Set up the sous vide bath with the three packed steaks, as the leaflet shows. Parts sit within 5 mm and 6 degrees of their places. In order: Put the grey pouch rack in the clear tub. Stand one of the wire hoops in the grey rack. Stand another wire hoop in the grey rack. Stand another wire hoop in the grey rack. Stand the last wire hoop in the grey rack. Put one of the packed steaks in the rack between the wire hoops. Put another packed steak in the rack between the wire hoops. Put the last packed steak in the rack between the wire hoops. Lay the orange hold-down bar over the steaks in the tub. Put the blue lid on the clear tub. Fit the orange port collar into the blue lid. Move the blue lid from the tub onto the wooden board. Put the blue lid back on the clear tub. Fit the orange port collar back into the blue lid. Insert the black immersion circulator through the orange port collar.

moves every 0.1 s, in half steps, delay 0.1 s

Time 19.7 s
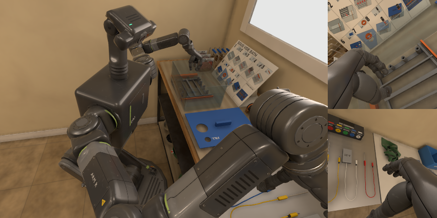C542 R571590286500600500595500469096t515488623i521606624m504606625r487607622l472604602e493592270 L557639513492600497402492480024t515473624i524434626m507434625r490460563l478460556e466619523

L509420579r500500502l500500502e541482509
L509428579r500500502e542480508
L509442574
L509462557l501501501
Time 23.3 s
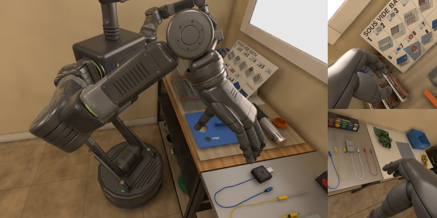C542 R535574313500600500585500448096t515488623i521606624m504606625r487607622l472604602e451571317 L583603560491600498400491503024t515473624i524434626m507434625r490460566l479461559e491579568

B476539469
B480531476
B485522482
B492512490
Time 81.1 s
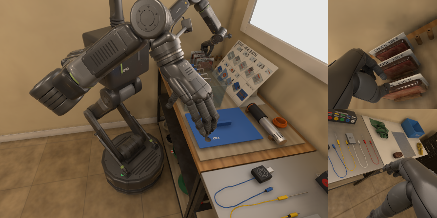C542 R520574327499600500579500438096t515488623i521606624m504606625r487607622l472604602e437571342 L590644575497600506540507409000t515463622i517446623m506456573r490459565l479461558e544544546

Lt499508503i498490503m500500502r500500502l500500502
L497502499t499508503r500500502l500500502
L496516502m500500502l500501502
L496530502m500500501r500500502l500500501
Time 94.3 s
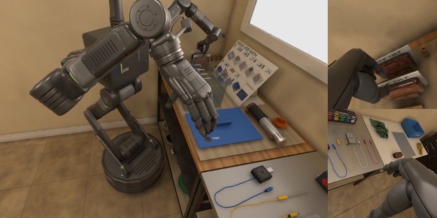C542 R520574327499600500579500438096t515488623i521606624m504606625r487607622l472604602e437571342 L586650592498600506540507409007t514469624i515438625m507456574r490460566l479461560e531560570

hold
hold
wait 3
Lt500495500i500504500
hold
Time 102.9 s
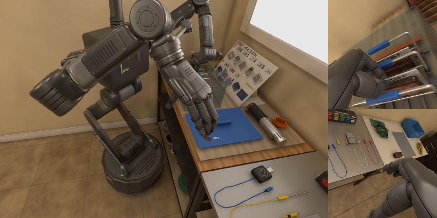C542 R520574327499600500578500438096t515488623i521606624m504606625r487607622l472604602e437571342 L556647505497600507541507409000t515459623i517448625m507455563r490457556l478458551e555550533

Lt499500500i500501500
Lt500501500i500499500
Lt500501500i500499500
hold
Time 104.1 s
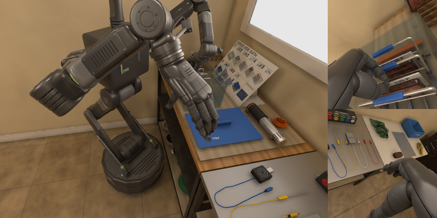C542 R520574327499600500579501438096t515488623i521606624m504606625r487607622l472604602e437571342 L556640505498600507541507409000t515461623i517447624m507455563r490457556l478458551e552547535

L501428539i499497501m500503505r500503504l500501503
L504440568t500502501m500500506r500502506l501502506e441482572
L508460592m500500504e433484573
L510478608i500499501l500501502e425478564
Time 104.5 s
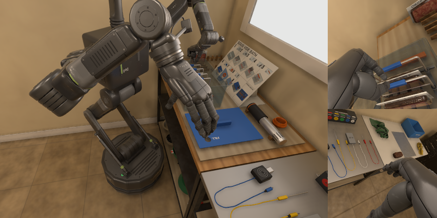C542 R520574327499600500579500438096t515488623i521606624m504606625r487607622l472604602e437571342 L556627514497600506541507409000t515463624i516444625m507457568r490460561l479460556e543543546

L510492613m500500502r500500502l500500502e426476550
L511500615m500500502r500500502e431480542
L514506611502502499500m500500502r500500502e440490538
L516510612m500500504r500500502l500500502e446500538
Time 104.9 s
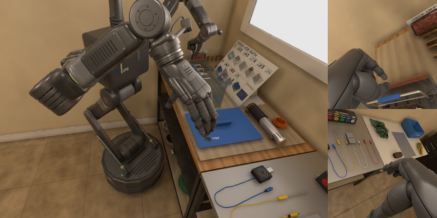C542 R520574327500600500579500438096t515488623i521606624m504606625r487607622l472604602e437571342 L559626537497600506541506409000t515463624i516443626m507457571r490460564l479461558e528539557

L517514614r500500502e454508536
L517516614e462508529
L518518612
L522520610
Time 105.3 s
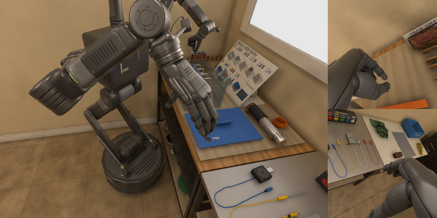C542 R520574327500600500579500438096t515488623i521606624m504606625r487607622l472604602e437571342 L562630559497600505541506409000t515463624i516443626m507457574r490460566l478461560e518541565

L524522609
L526524610
L530524609
L533526605
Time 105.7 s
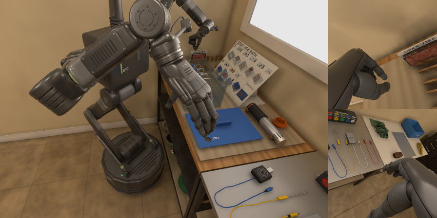C542 R520574327500600500579500438096t515488623i521606624m504606625r487607622l472604602e437571342 L567635581497600506541506409000t515463624i516443626m507457574r490460566l478461560e516543568

L537526604e528526506
L543528597
L550526588
L549522566
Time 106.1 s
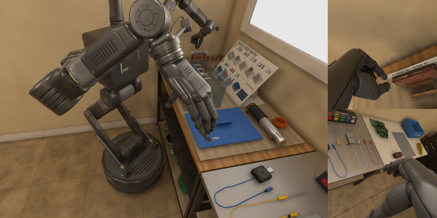C542 R520574327500600500579500438096t515488623i521606624m504606625r487607622l472604602e437571342 L575641601497600506541506409000t515463624i516443626m507457574r490460566l478461560e521549570

L544516542
L531508522
hold
hold
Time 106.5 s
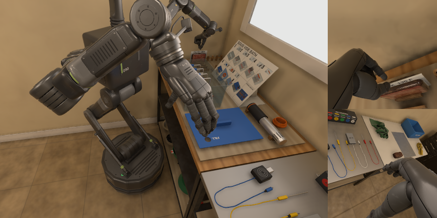C542 R520574327499600500579500438096t515488623i521606624m504606625r487607622l472604602e437571342 L583644609497600506541507409000t515463624i516443626m507457574r490460566l478461560e527557571

hold
hold
L500504500t500502500i499498500
L500508500t500506500i499494500
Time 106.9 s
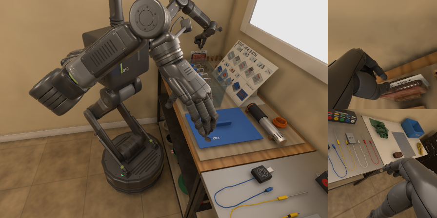C542 R520574327499600500578500438096t515488623i521606624m504606625r487607622l472604602e437571342 L582644609497600506541507409000t515463624i516443626m507457574r490460566l478461560e527557571

L497514499500502500500
L497518499
L498526496
L499528498
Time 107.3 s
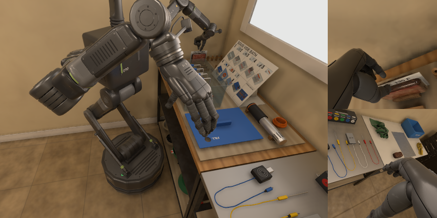C542 R520574327499600500579500438096t515488623i521606624m504606625r487607622l472604602e437571342 L582648609497600506540507408007t515469624i515437626m507457574r490460566l478461560e528558571

L499520498
hold
hold
hold
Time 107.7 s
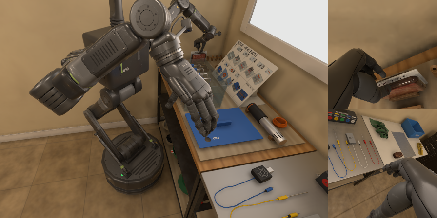C542 R520574327499600500579500438096t515488623i521606624m504606625r487607622l472604602e437571342 L583652609497600506540507408007t515469624i515437626m507457574r490460566l478461560e529560572

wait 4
L498496496t500495500i501506500
hold
Lt500495500i501507500
Lt500495500i501507500
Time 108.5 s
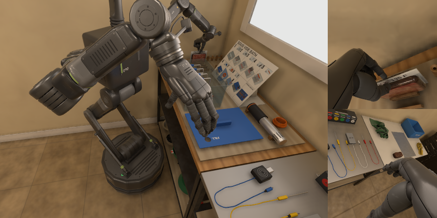C542 R520574327499600500579500438096t515488623i521606624m504606625r487607622l472604602e437571342 L582651609497600506540507408001t515465624i516442626m507457574r490460566l478461560e529560572

Lt500495500i501506499
Lt500495500i500505499
Lt500498500i500503499
Lt501486495i502516494m500500498r500500499l501500499
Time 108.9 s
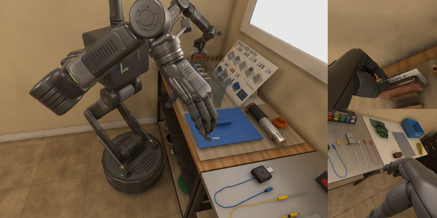C542 R520574327499600500579500438096t515488623i521606624m504606625r487607622l472604602e437571342 L582651609497600506540507408000t515461625i517446626m507457574r490460566l478461560e529560572

Lt503473487i506530485m500500497r500500497l501500497
Lt505463479i508538476m500500497
Lm500500497r500500497
Li508537476m500500497r500500497l501500498
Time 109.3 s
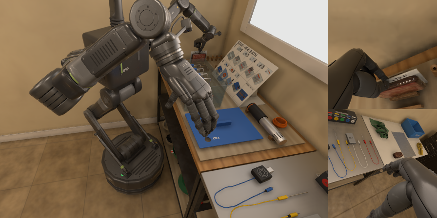C542 R520574327499600500579500438096t515488623i521606624m504606625r487607622l472604602e437571342 L582651609497600506540507408000t515459624i517449625m507457571r490460563l479461557e529560572

Lm500500497l501500498
L499494498m500500497r500500497l500500498
L497478499m500500497r500500497l500500498
L497458499
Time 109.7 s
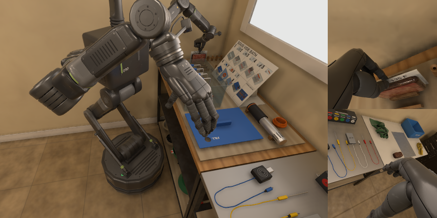C542 R520574327499600500579500438096t515488623i521606624m504606625r487607622l472604602e437571342 L582651609497600506540507408000t514459624i517449625m507456568r490460560l479461555e529560572

L499438498m500500497r500499497l500499498
L497424493
L494408481
L491402463m500499498r499499499l500499498e468454490
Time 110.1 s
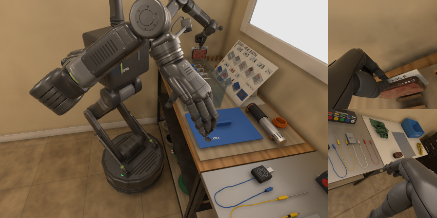C542 R520574327499600500578500438096t515488623i521606624m504606625r487607622l472604602e436571342 L582639608497600507540507408000t514459624i517449626m507456565r491459557l479460553e526555571

L489406442
L485414428501500502500
L482424416t506464479r500499499
L480432406
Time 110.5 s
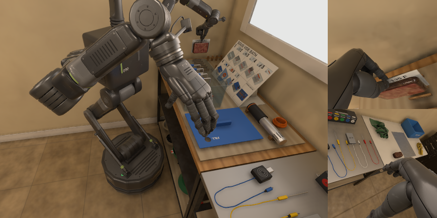C542 R520574327499600500579500438096t515488623i521606624m504606625r487607622l472604602e437571342 L580622597497600507540508409000t514459624i517449626m507455563r490458557l478459551e520545567

L480440400500500500500
L477448399
L478454396
L478460394
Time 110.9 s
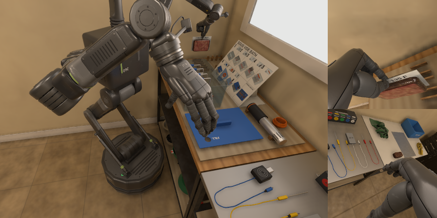C542 R520574327499600500578500438096t515488623i521606624m504606625r487607622l472604602e437571342 L576611577497600508539508409000t514459624i517448626m507455563r490458556l478459551e515536562

L477464393501498502500
L476468391
L477470388
L477474388e519492479
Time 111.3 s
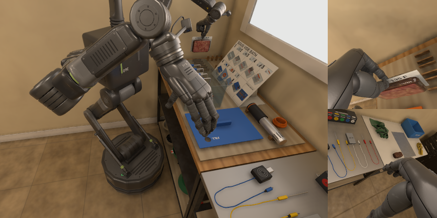C542 R520574327499600500578500438096t515488623i521606624m504606625r487607622l472604602e437571342 L572604556497600509540510409000t514459624i517448626m507455563r490458556l478459551e516531556

L477480388e528502484
L476484391t507465480r500499500
L476488391
L477490388e543496458
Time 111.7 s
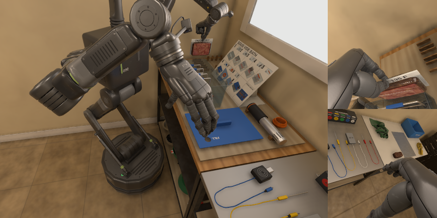C542 R520574327499600500578500438096t515488623i521606624m504606625r487607622l472604602e437571342 L567601534497600509540510409000t514459624i517448626m507455563r490457556l478459551e520529551

L476496386e551502455
L476502386498498501500e555508451
L475512389e559512445
L478520394498500501500e560516442
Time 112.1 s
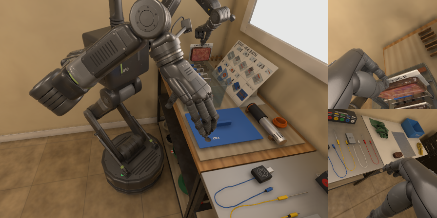C542 R520574327499600500578500438096t515488623i521606624m504606625r487607622l472604602e437571342 L563601511496599510540511409000t515459624i517449626m507455563r490457556l478459551e529528541

L480532404498500501500e563524443
L483544418e563532448
L488546446498498501500e553536467
L493538473e534528484
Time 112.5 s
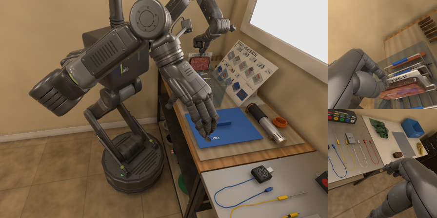C542 R520574327499600500578500438096t515488623i521606624m504606625r487607622l472604602e437571342 L559608493496599511540511409000t515459624i517449626m507455563r490457556l478459551e541532529

L497522493
hold
hold
hold
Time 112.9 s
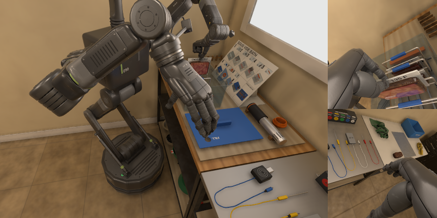C542 R520574327499600500579500438096t515488623i521606624m504606625r487607622l472604602e437571342 L559613491496599510540511409000t515459624i517448626m507455563r490457556l478459551e546535527

L497496499
L497504503498498501500
L495516509497494499500
L494528511497494497500
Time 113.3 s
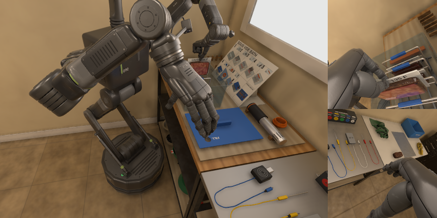C542 R520574327499600500579500438096t515488623i521606624m504606625r487607622l472604602e437571342 L559614491495599509541510409000t515459624i517448626m507455563r490457556l478459551e546536527

L496538506
L499548503
L498560501
L497566499t508465480i508537477e537544495
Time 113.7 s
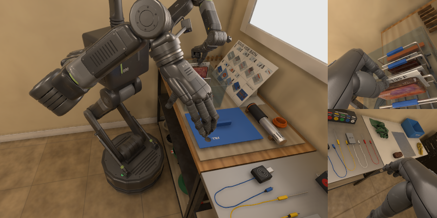C542 R520574327499600500578500438096t515488623i521606624m504606625r487607622l472604602e437571342 L559623492497600508543509410000t515459624i517448626m507455563r490457556l478459551e548538527

L497566499e540552496
L498564501
L498562501
L497554499e526538489
